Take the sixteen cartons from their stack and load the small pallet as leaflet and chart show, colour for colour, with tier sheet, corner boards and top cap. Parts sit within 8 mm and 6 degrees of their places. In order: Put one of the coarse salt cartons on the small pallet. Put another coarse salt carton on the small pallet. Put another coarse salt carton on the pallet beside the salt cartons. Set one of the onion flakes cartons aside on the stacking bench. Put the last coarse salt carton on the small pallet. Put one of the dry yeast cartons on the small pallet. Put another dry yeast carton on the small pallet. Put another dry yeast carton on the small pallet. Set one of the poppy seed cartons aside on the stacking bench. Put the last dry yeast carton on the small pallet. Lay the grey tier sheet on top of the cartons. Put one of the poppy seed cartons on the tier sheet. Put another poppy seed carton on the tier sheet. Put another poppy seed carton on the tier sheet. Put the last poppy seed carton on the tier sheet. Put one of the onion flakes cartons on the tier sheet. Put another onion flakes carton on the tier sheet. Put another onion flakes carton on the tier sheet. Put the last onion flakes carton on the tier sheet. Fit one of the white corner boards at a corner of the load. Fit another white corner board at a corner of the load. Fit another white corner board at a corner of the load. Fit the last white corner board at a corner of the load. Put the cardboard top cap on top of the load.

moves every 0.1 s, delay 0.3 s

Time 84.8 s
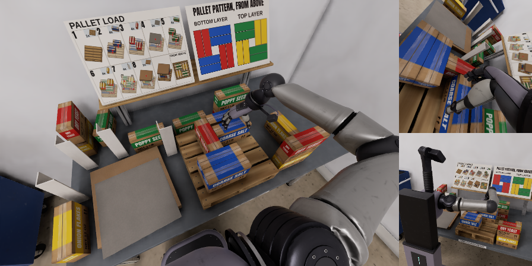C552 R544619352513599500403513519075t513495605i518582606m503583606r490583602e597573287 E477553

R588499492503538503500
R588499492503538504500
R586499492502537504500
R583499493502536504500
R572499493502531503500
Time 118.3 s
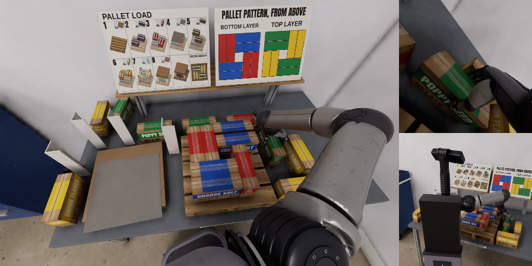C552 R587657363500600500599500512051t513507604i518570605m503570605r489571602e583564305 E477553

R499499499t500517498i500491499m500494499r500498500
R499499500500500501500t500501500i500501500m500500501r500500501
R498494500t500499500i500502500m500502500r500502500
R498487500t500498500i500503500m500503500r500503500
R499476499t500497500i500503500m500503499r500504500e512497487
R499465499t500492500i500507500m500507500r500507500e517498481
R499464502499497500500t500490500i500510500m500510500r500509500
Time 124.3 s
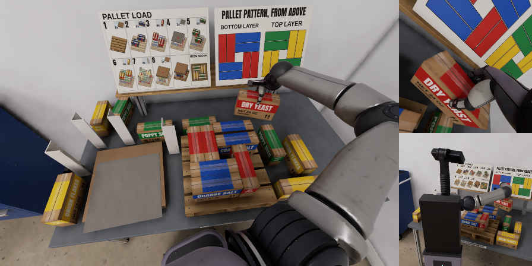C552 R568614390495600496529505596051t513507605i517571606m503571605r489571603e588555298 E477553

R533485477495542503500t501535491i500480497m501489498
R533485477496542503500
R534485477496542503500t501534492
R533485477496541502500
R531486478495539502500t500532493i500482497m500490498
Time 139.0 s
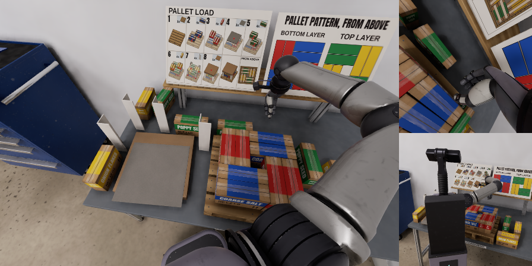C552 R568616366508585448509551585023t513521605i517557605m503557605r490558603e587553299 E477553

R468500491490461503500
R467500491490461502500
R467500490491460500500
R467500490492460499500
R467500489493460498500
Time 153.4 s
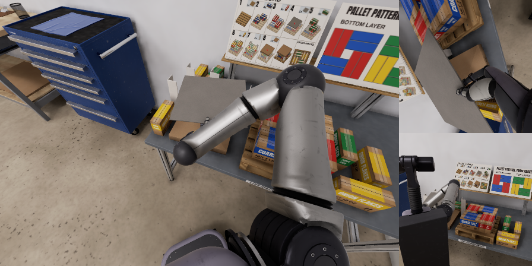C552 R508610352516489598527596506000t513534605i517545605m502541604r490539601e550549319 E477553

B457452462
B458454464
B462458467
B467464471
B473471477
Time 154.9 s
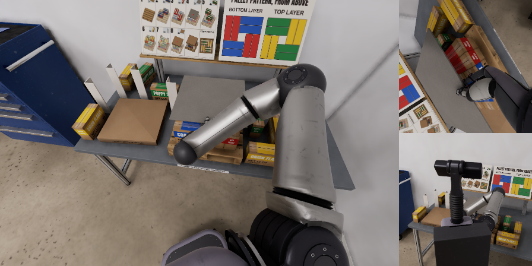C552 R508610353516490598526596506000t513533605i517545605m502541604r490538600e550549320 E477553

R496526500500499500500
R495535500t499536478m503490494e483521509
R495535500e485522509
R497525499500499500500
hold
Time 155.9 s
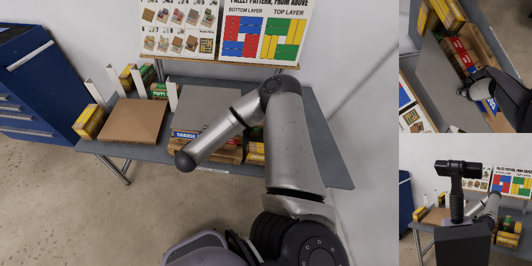C552 R507623353515490598526596506000t513533605i517545605m502541604r490538600e544556323 E477553

R498526501502502500500
R498525501
R499523500501501500500
R499519499
R499513499
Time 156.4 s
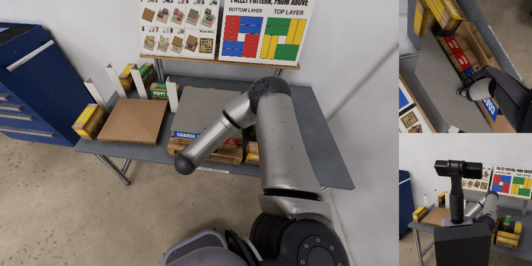C552 R507630353517488598526596507000t513533605i517545605m502541604r490539600e538559324 E477553

hold
hold
hold
Rt500528486i499485493m502492496
Rt498510497i500495498m501497499r500499500
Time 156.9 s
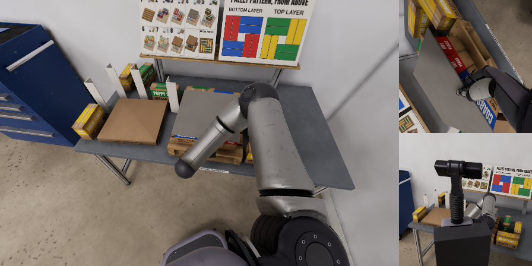C552 R506635353517488598526596508000t513533605i517545605m502541604r490538600e535562325 E477553

Rt500499500i500501500m500501500r500501500
Rt500499500i500503500m499502500r500503500
Rt499498499i500504500m499504500r500504500
Rt499497499i500505500m499505500r500505500
Rt499490499i500512501m499512500r499515501
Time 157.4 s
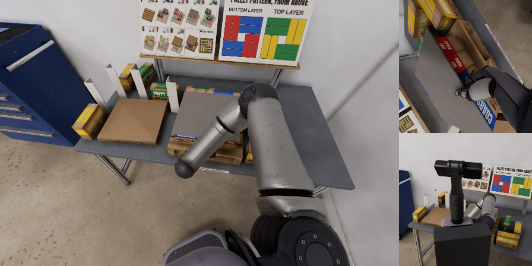C552 R506635353517488598526596507002t514530605i517546605m503542605r490539600e535562325 E477553

Rt499490499i500509501m500512501r500514502
Rt499494500m501509501r500512502
hold
R499499497t500501500m501502500
R498499488e493497500
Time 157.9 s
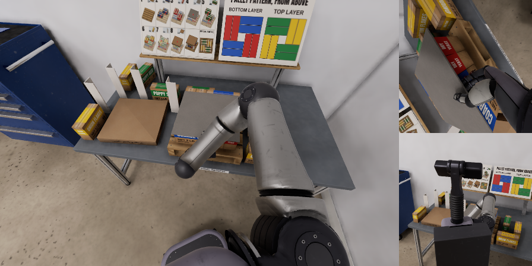C552 R506635353517488598526596507024t513520604i517557606m502556605r490555602e535562325 E477553

R496499479e484496499
R495499474497500501500e487494499
R495500475494500504500
R497502482487500508500
R498505489482499511500
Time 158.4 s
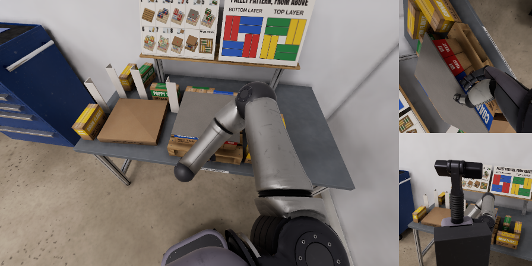C552 R506635348517489598526596507024t513521604i517557606m503558605r490558602e532561324 E477553

R498505494478499513500
R498505497478499514500
R498503501482499511500e537492495
R500502505487499508500
R500501510
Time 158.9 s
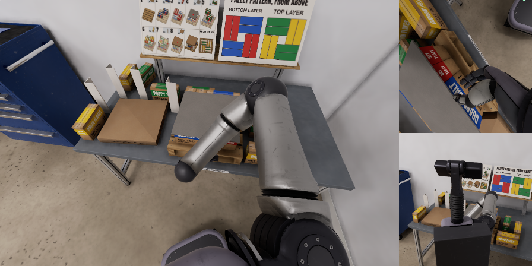C552 R505638344516514598512598484024t513521604i517557606m503558605r490558602e540557323 E477553

R501501512
R501500513
R502499513
R502499513
R502499513
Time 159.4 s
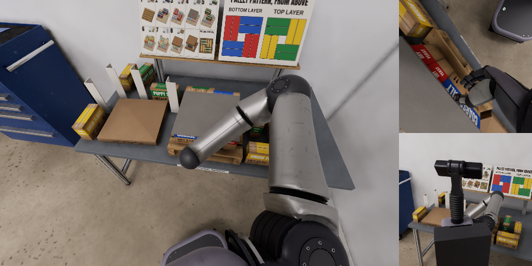C552 R505639347514526595505596473024t513521604i517557606m503558605r490558602e548556322 E477553

R501499512500500500500
R501500510
R501500507
hold
hold
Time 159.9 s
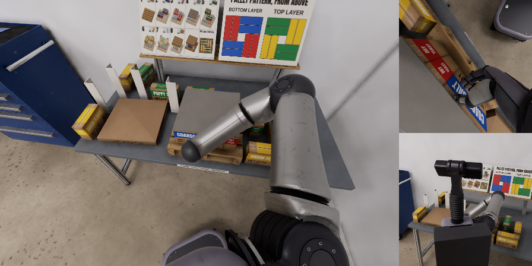C552 R506639353514526595505596473024t513521604i517557606m503558605r490558602e549555322 E477553

hold
R497495491t500495500i500504500m500504500r500504500
R496490483t500485500i500513500m500512500r500511500
R495481479t500478500i500520500m500520500r500518500e502491497
R496472480t500479500i500520500m500519500r500516501e505487495
R497462484t500487500m500513500r500515500e510480491
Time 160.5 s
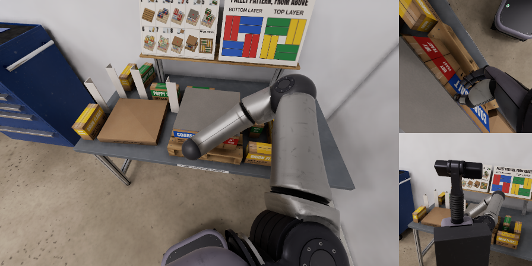C552 R506638352514526595505596473028t513519604i517560606m503560605r490560602e549554321 E477553

R498455486e512475488
R498457489e512478488
R498464491e510482490
R499477495e506489493
R499487498m500501500e503494496
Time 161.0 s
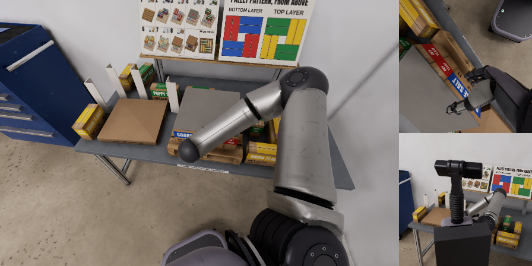C552 R505626346514526595505596473073t512496605i518582606m503582606r490582603e553547318 E477553

Re501499499
R499498499
hold
hold
R499497499
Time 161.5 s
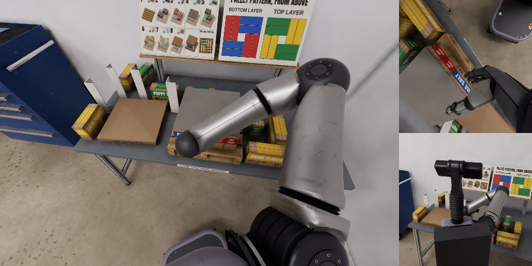C552 R504618344514526595505596473074t512496605i518582606m503583606r490583603e555544317 E477553

R499491499e499491500
R499481499e499482500
R499472499e499473500
R499468499e500469500
R499468499e500469500
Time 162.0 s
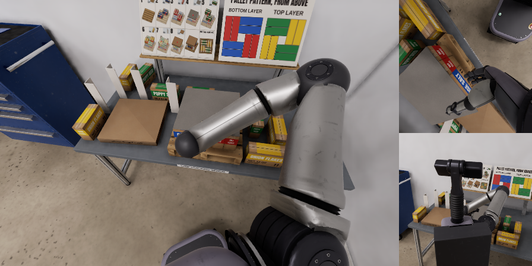C552 R504618344514526595505596473074t512496605i518582606m503583606r490583603e555544316 E477553

R500472499e499472501
R500481500
hold
hold
R499498499
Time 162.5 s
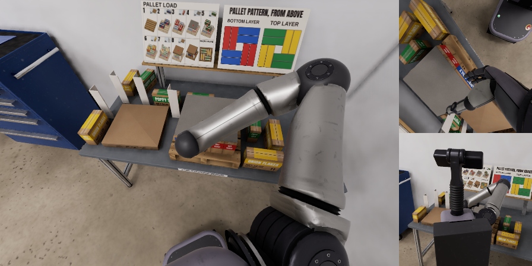C552 R504618344514526595505596473074t512496605i518582606m503583606r490583603e555544317 E477553

hold
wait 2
B501500499
B505503496
B513507490
B522511482
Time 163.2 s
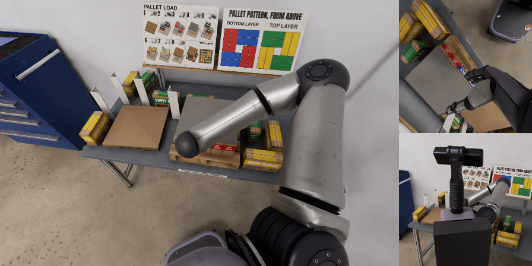C552 R504618344514526595505596473074t512496605i518582606m503583606r490583603e555544317 E477553

R497500502500500499500 B530514475
B538518469
R499500501 B545521464
B550523459
B555525454
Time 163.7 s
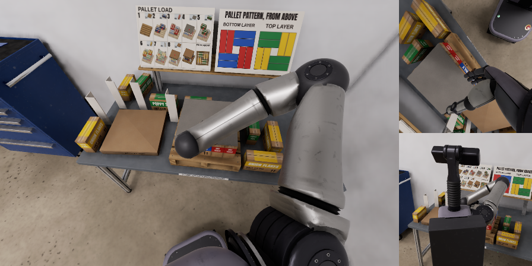C552 R504618344514526595505596473074t512496605i518582606m503583606r490583603e554544318 E477553

B560527451
B562528449
B563528449
B563528449
B563528449
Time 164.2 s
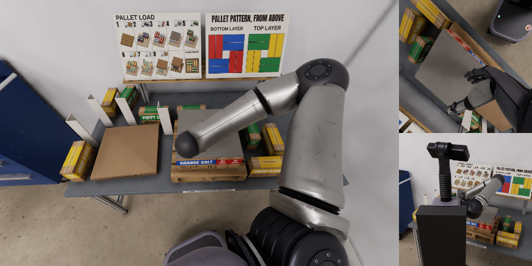C552 R504618344514526596506596473074t512496605i518582606m503583606r490583603e554544318 E477553

B560527451
B556525454
B550523459
B544521463
B538518469
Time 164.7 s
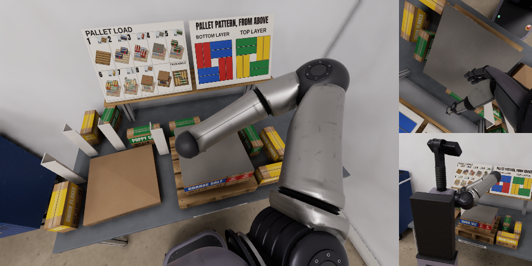C552 R505618344514526595506596473074t512496605i518582606m503583606r490583603e555544318 E477553

B531515475
B522511482
B513506489
hold
hold
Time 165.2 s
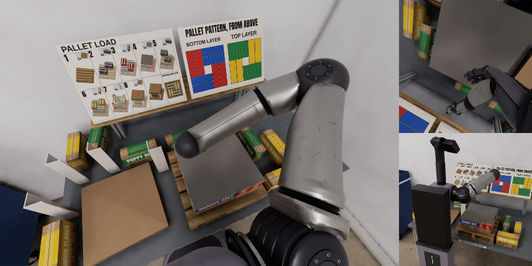C552 R505618344514526595506596473074t512496605i518582606m503583606r490583603e555544316 E477553

hold
hold
hold
R496502502500505503500
R493504503500511507500
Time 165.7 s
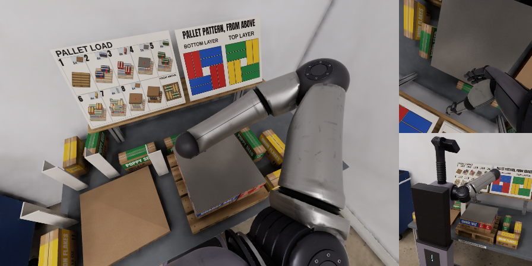C552 R504618344514526595505596473074t512496605i518582606m503583606r490583603e555544317 E477553

R488507506499519512500
R484510509499526516500
R482512511499530519500e485516510
R481513513499533521500
R482513513498533522500
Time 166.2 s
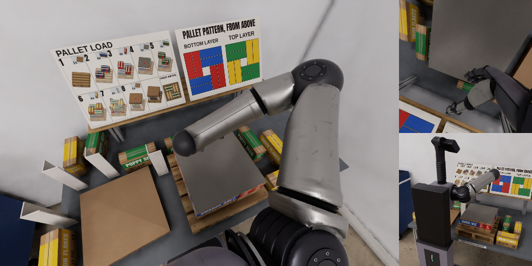C552 R503620346525528593494596472074t512496605i518582606m503583606r490583603e551546318 E477553

R482513513498534522500
R482513513499534522500
R482513514499534522500e491517506
R482513514499533522500e493517505
R483513514499533522500e494519505
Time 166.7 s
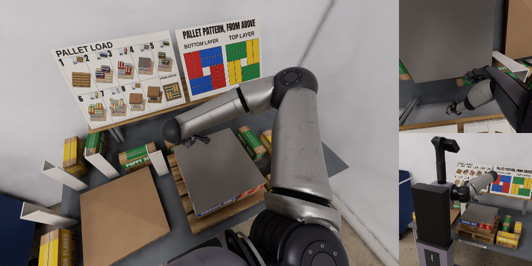C552 R497626350553542574456588482074t512496605i518582606m503583606r490583603e546552322 E477553

R483513514499534522500
R483513514499534522500
R484513514498534522500
R485513514498533521500
R485512514499533521500e500515502
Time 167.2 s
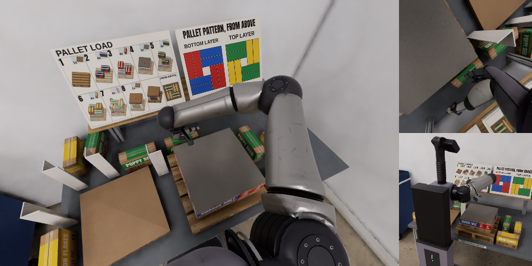C552 R490632355566561544429570509074t512496605i518582606m503583606r490583603e544559323 E477553

R485512514499533522500e502517502
R486513514499534522500
R487513514499534522500
R487513514499534522500
R487514513499534522500
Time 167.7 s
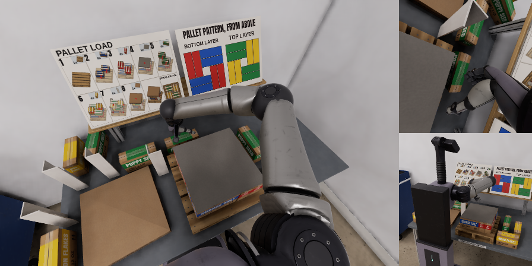C552 R484638360557581512423548543074t512496605i518582606m503583606r490583603e543565324 E477553

R487515513499534522500e504516500
R488517514499533521500
R492527519499530519500
R497538524499525516500
R501541524500517511500
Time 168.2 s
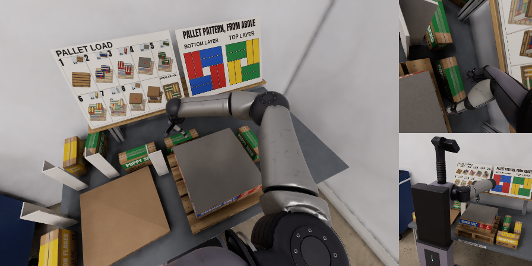C552 R478644365530595488441528576074t512496605i518582606m503583606r490583603e544571325 E477553

R504536521e492526498
R504524512e495517498
R503512506
hold
hold
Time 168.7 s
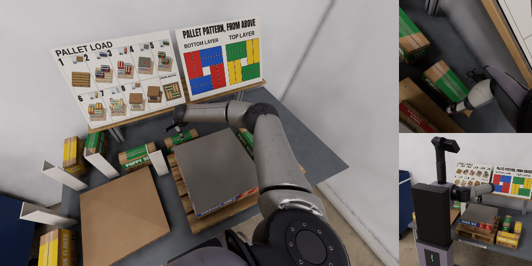C552 R477658373509598482460521589074t512496605i518582606m503583606r490583603e541580324 E477553

R499499499500500500500
hold
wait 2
R499511499
R498523500500501501500
R498532500
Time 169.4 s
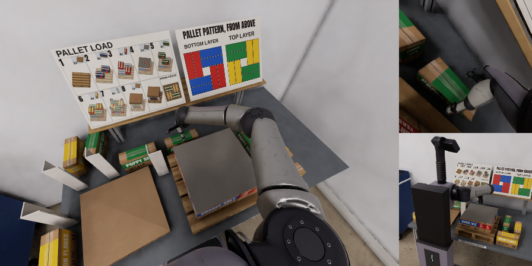C552 R477661375509598482460520589074t512496605i518582606m503583606r490583603e540581324 E477553

R499531500
R499522499
hold
hold
hold
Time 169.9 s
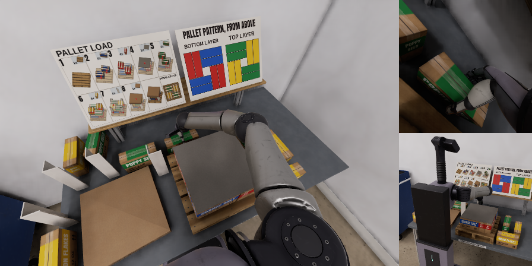C552 R477671375508598481460520590074t512496605i518582606m503583606r490583603e536587323 E477553

hold
R500500499t500504500i500498500m500496500r500497500
R500501500501499499500t500512500i500490500m500489500r500489500
Rm500489500
Rt500510500i500491500m500488500r500489500
R500500500500500500500t500496500i500497500m500499500r500496500
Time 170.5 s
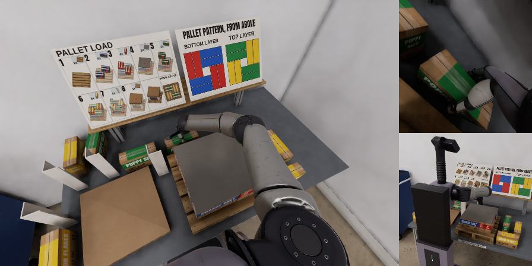C552 R477672375508598482460520590065t513501605i517578606m503578606r490579603e536588323 E477553

Rt501514500i500495500m500497499r500499500
Rt502531495i500488499m500493498r500497499
R500497498t503543489i500481498m501489498r500495499
R499486498t502539490i499480497e507494501
R498472496t502538489i499476496m500484497r500493500e512486503
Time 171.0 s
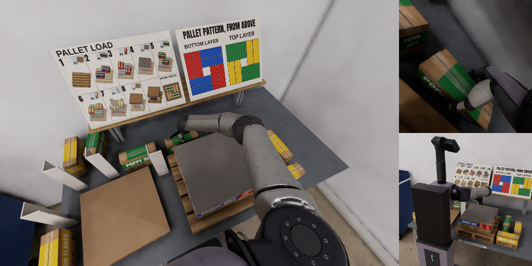C552 R477673375508598482460520589053t513506605i518572606m503573605r489572602e535588323 E477553

R496455492m500484497e517476504
R494442486e519470504
R493436483
R492433482
R494427485
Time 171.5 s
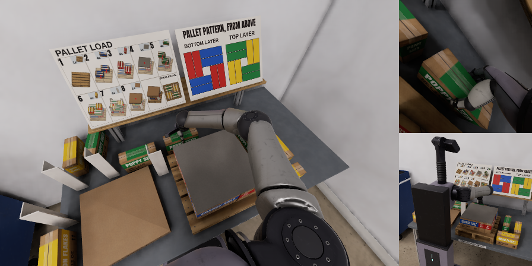C552 R476662373508598482460520590051t514509604i517573606m503573605r489572602e540581324 E477553

R498420487t501536490i500477496m501485497e516463498
R506417482t501535490r501494499e525465494
R516420473t500534491i500478497
R529435459
R540452446500501499500t500533492i500479497m501486497
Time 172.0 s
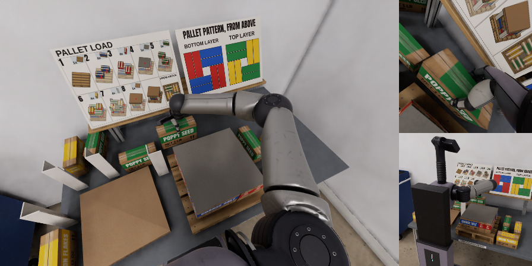C552 R475633367508598482460519590051t514509604i517573605m503573605r489572602e548567323 E477553

R547472437t500532492e559493474
R549486435
R542494444499501500500
R532497456
R519498472
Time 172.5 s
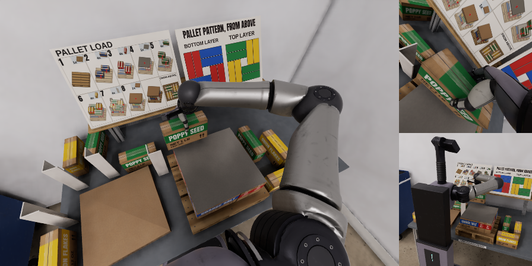C552 R490616348508598483461519590051t513509604i518572605m503573605r490572602e569560315 E477553

hold
hold
hold
hold
R501507497501500501500
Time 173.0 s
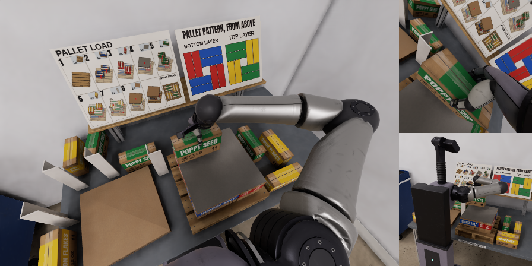C552 R498615337508598482461520590051t513509604i518572605m503573605r490572602e578562309 E477553

R502515496502499502500
R502521496
R501521497
R500518498501500500500
R499513498
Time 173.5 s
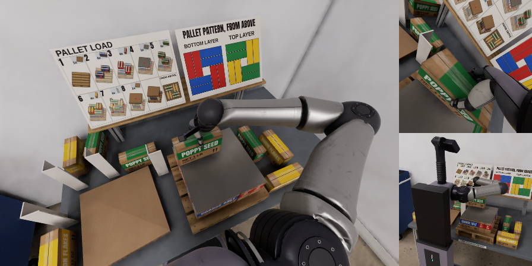C552 R499620336506598483461518590051t513509604i518572605m503573605r490572602e580563309 E477553

R499507499
R499502499
hold
hold
R499500499t499525496i500485499m500490499r500495500
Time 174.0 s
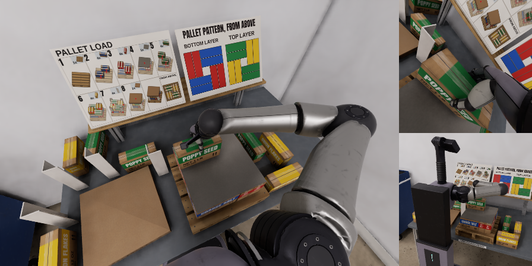C552 R499625336506598484461517590051t513509604i518572605m503573605r490572602e579565309 E477553

R498498500501500501500t500509500i500495500m500497500r500498500
R498492500t500499500i500501500m500501500r500501500
R498483500t500498500i500502500m500502500r500502500
R494472500t500498500i500503500m500503500r500504500
R487465501t500497500i500504500m500504500r500505500
R474470504501500500500t500488499i500511500m500511500r500510500e478488514
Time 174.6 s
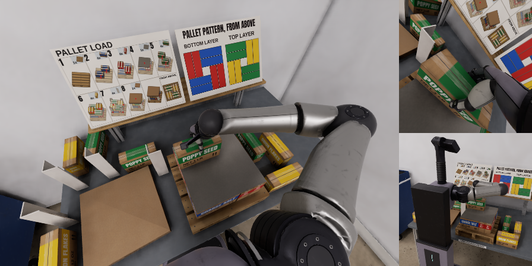C552 R498624336505599485461516590056t513505604i518574605m503574605r489574602e579564309 E477553

R459479506502500500500t500490500i500508500m500507500r500507500
R442490509503500501500t500494500i500503500
R428496511504500502500
R418498513505499502500t500502500
R413499514506499502500e419495523
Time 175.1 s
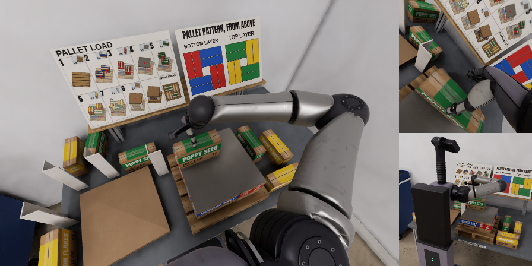C552 R487614338505599486461514591077t513494604i518584606m503583606r489583602e570559315 E477553

R411502514506499502500e416501516
R412506513506500503500e416508509
R415516512506500503500
R421528511506500503500
R434545510505500502500
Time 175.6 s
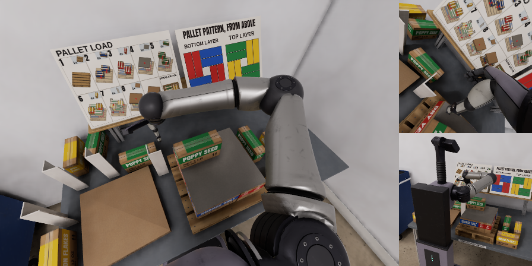C552 R454614345503600493460508591074t513496604i518583606m503583606r489583602e538557324 E477553

R448558508504500502500e445538490
R466569505e459543491
R480575503e471545490
R490576504502499501500e478545490
R494572507e481544488
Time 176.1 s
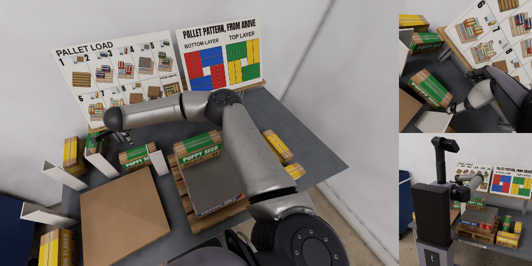C552 R429631349501600498460502592074t513496604i518583606m503583606r489583602e512568321 E477553

R496562509
R497547509501500500500
R499529507
hold
R501505501
